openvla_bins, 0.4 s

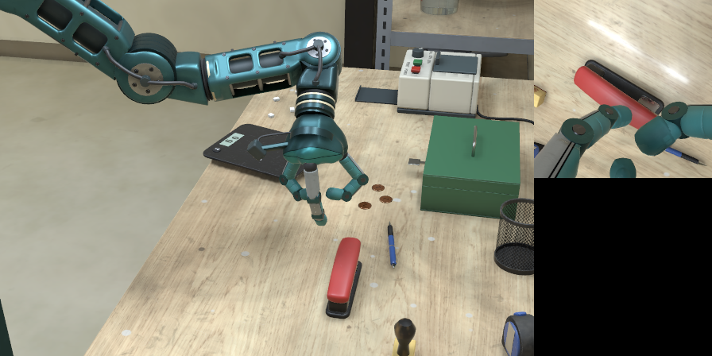R 83 58 1274, 9 95 29, 28 -31 91, 10, tips 0 0 153, 17 10 112, -17 10 112. Camera 809, -3 -87 -49

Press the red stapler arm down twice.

148 119 139 112 56 89 17 128 128 128 128 128 128 128 128 128
